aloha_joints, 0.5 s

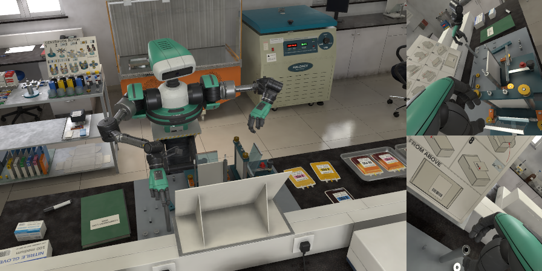R joints 96 30 -81 71 61 -69 44, 686 -138 196, 0 0 -100, 100 0 0, 35, tips 15 22 124, 24 72 125, 7 72 125, -10 40 66, -21 39 60. L joints 107 86 -74 103 120 -85 -37, 428 343 314, 0 0 -100, -50 86 0, 24, tips 15 -27 124, 23 -66 126, 7 -67 125, -10 -40 66, -22 -39 59. Torso joints 239. Base. Camera 1816 -171 1187, -84 15 -52, 21 98 -4
[1.860, 1.494, -1.296, 1.801, 2.091, -1.476, -0.641, 0.25, 0.015, -0.027, 0.124, 0.023, -0.066, 0.126, 0.007, -0.067, 0.125, -0.010, -0.040, 0.066, -0.022, -0.039, 0.059, 1.670, 0.532, -1.418, 1.246, 1.072, -1.200, 0.760, 0.37, 0.015, 0.022, 0.124, 0.024, 0.072, 0.125, 0.007, 0.072, 0.125, -0.010, 0.040, 0.066, -0.021, 0.039, 0.060, 0.239, 0.000, 0.000, 0.000]

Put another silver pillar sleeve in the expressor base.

[1.860, 1.494, -1.296, 1.801, 2.091, -1.476, -0.641, 0.25, 0.015, -0.028, 0.124, 0.023, -0.066, 0.126, 0.007, -0.066, 0.125, -0.010, -0.040, 0.066, -0.021, -0.039, 0.059, 1.642, 0.532, -1.428, 1.254, 1.045, -1.179, 0.788, 0.37, 0.015, 0.022, 0.124, 0.024, 0.072, 0.125, 0.006, 0.072, 0.125, -0.010, 0.040, 0.066, -0.021, 0.039, 0.060, 0.239, 0.000, 0.000, 0.000]
